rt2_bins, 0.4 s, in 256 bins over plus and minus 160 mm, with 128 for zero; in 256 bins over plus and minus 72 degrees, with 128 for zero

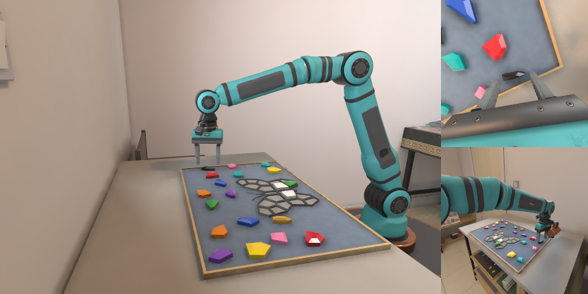R 833 -136 46, 0 0 -100, 93 -36 0, 64. Camera 1084 787 355, -30 -92 -26, -95 31 0

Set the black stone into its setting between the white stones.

0 128 130 128 128 128 128 108
